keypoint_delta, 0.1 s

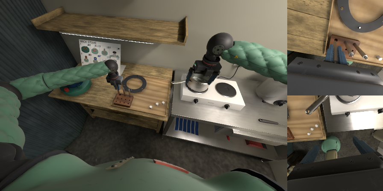R 305 432 423, 0 100 0, 100 0 -9, 110. L -206 642 556, 0 100 0, 97 0 -23, 13. Base. Camera 1556, 0 80 60, 100 0 0

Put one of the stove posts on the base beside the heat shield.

R500500500 L479456504486501503512500497 B500500500
